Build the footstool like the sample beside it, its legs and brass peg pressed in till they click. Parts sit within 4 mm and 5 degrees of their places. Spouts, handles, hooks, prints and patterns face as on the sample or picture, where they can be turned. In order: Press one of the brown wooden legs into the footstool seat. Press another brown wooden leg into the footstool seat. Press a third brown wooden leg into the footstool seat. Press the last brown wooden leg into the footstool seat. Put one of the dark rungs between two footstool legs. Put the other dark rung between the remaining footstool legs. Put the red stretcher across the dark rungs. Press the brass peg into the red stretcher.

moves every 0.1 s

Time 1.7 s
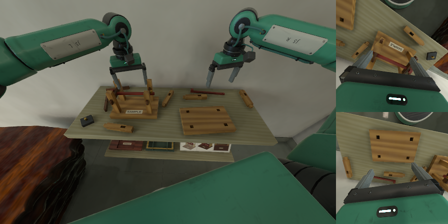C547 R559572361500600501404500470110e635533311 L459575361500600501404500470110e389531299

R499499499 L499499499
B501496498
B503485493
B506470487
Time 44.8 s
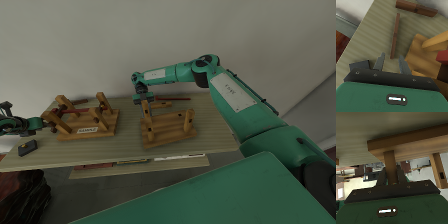C547 R472617349522558422596499527028e537553352 L339621336479583552592500538040e339559217

R503517499
hold
hold
R503510499
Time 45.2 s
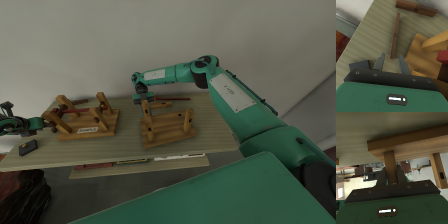C547 R471617350522558422596499527028e536554352 L339622336479583552592500538040e339559218

R502504499
R502500499
R502498500
R502497500
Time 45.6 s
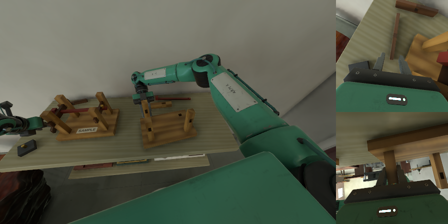C547 R472617348522558422596499527028e538553351 L339622335479583551592500538040e339559216

hold
hold
R501499499500500500500
hold
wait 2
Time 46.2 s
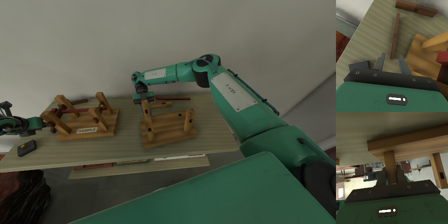C547 R472617348522558422596499527028e538553351 L339621335479583551592500538040e339559215

R501499498500500500524
hold
R502499499
hold
hold
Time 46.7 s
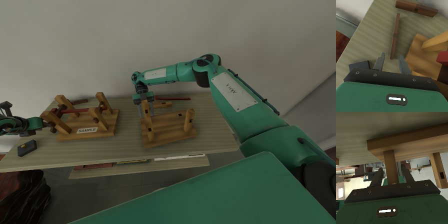C547 R472617348522558422596499527052e538553351 L339622335479583551592500538040e339559216

R500496503
R499492508
R497488515501500500500
R495485521503500501500
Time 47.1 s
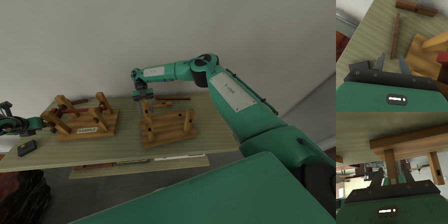C547 R471613353522559422596499527052e536552351 L339622335479583551592500538040e339559216

R496485523508499502500
R499488522515499504500
R502495518523499506500
R505501515529499508500
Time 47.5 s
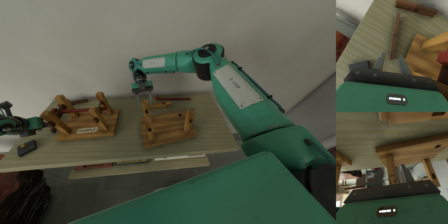C547 R470610362519578440596498527052e537544350 L340622335479583551593500538040e339559216

R507503514531498509500
R507502514531495510500e528464496
R509502515529490511500e526468495
R511501517527485511500
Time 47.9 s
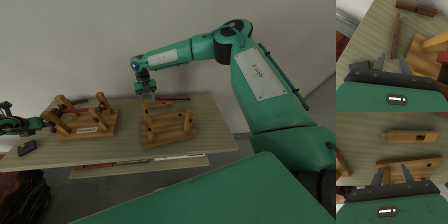C547 R473611369509598482593499537052e550528349 L339621335479583551592500538040e339559216

R513500519524481512500
R514500520523479513495
R513499520521478515500
R512498518520477517500
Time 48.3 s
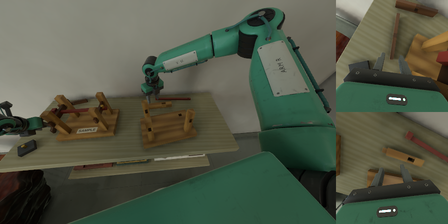C547 R478611378489598515577499564047e565522347 L339622335479583551593500538040e339559216

R511497517518477518500
R511497515517477520500
R509499514514476520500e550522494
R508500511511475519500
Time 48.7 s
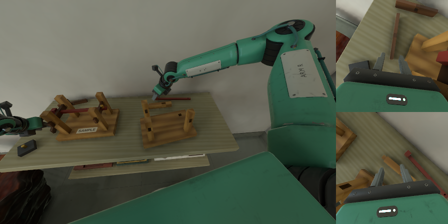C547 R481610384455585526549499587047e587527345 L339621335479583551593500538040e339559216

R505502508508474517500
R504505505505473515500e536560497
R504508503504472513500e528571497
R506511501502472512500e518567495
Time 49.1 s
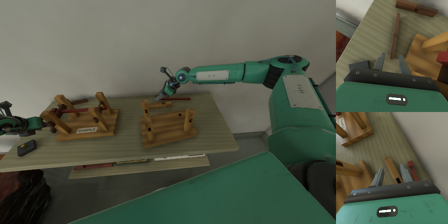C547 R483613386431572508511499599047e602550343 L339621335479583551592500538040e339559216

R504512500501475511500
R502514499500479509500
R501514498500486505500
R501512498501493503500
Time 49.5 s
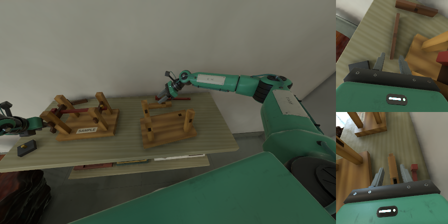C547 R484620386424564489485500599047e603568342 L339622335479583551592500538040e339559215

R501507498
hold
hold
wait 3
R500500500
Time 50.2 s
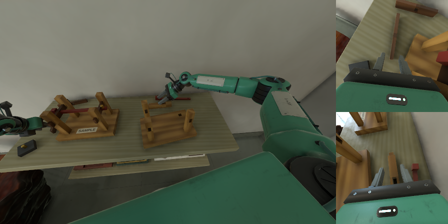C547 R484621386424564489484499599047e603570342 L339621335479583551592500538040e339559216

hold
R500499499
hold
hold
hold
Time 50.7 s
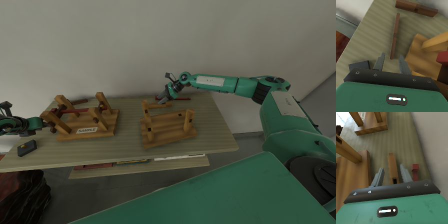C547 R484621386424564489484499599047e603570342 L339621335479583551592500538040e339559216

R501503500
R501508500
R501514500
R501518500
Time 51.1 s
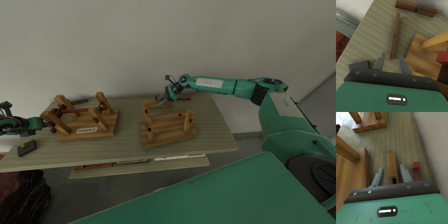C547 R484626386424564489484499599047e602571342 L339621335479583551592500538040e339559216

R501518500500500499500
R501516499
R500511499
R500507499
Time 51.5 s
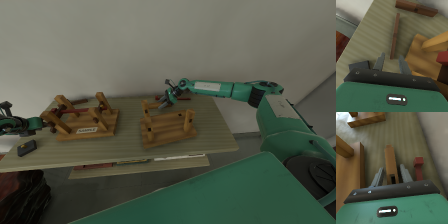C547 R484632387425565488484499599047e601575342 L339621335479583551592500538040e339559216

R501503500
hold
hold
R501499499500500500460
